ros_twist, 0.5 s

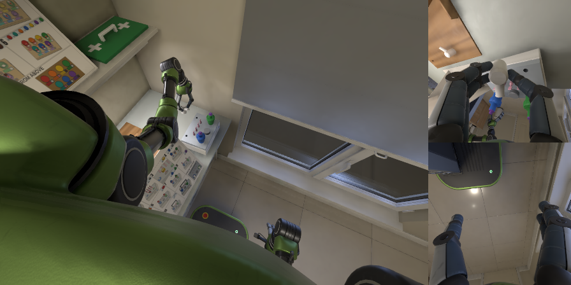R 153 -219 -6, 11 0 -99, 99 0 11, 126, tips 0 -75 146, 12 74 147, -12 74 147. L 582 447 171, -40 -6 -91, 81 -49 -32, 22, tips 0 20 145, 12 -20 147, -12 -19 147. Base. Head 25 62. Camera 92 29 915, 42 20 -88, 42 -91 0

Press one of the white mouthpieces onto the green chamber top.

right_twist: {linear: {x: 0.000, y: -0.002, z: 0.000}, angular: {x: 0.00, y: 0.00, z: 0.00}}
right_gripper: {position: 0.126}
right_thumb: {thumb_x: 0.000, thumb_y: 0.000, thumb_z: 0.000}
right_index: {index_x: 0.000, index_y: 0.000, index_z: 0.000}
right_middle: {middle_x: 0.000, middle_y: 0.000, middle_z: 0.000}
left_twist: {linear: {x: 0.039, y: -0.201, z: 0.145}, angular: {x: 0.18, y: -0.59, z: 0.49}}
left_gripper: {position: 0.008}
left_thumb: {thumb_x: 0.000, thumb_y: 0.000, thumb_z: 0.000}
left_index: {index_x: 0.000, index_y: 0.000, index_z: 0.000}
left_middle: {middle_x: 0.000, middle_y: 0.000, middle_z: 0.000}
cmd_vel: {linear: {x: 0.000, y: 0.000}, angular: {z: 0.000}}
head: {pan: 0.00, tilt: 0.00}
